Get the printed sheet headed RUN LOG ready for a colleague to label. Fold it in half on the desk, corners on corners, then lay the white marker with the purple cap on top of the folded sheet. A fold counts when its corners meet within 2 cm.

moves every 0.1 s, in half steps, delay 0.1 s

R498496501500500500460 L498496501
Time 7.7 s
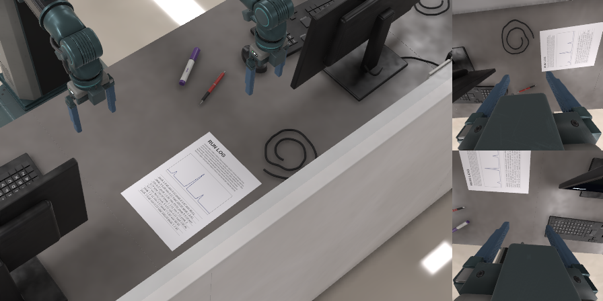C558 R437841482501600500424501435080e421778502 L531841512500600500423500436080e516778532

R501496504495508497500 L485496507495504497500
R504496510486518491500 L462496517488512489500
R503492516483524483500 L447492525484516488500
R505490515483528480500 L444490524482518489500
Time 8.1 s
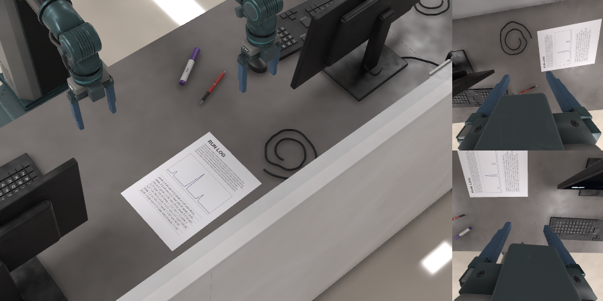C558 R438841483505600494418501442064e419778505 L526841515504600494419500441080e510778536

R508488512484528482500 L448490519482518489500
R510488512486526481500 L452488515482518489500
R509484513487526479500 L456486514481518490500
R508482512489526478500 L458484513481518490500
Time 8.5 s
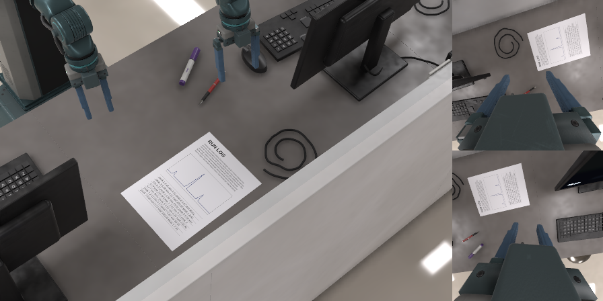C558 R440839486517597480408508461040e413778516 L515839518511597479412500453080e495778549

R509480511489524475500 L461484507481516490500
R509478511490522474500 L463482503481516493500
R508478512493524474500 L469480501481518493500
R509476511493524474500 L472478498479518494500
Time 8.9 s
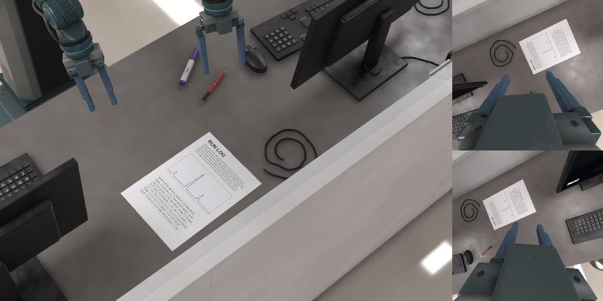C558 R442834488531590468405525480040e406778527 L506835520513591462406500466080e483778563

R511472509495522473500 L475476493479518494500
R511470509496520471500 L478476490480518496500
R511470506496520471500 L478474487479518497500
R517468504498520470500 L480472486479516497500
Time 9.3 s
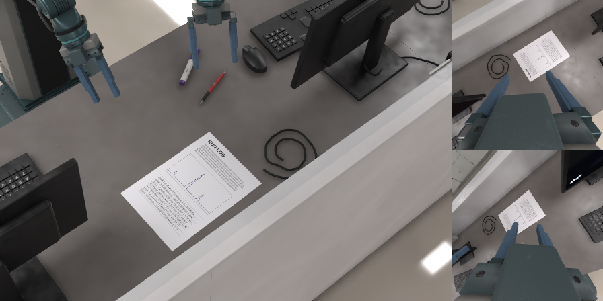C558 R445829490543581459411545494040e401778534 L501831517510584446402499480080e480778570

R520466499499518469500 L480470486479516497500
R523464493499518469500 L480470486479518497500
R526464490502516469500 L481468485479518500500
R531462489504514468500 L483466486479518500500
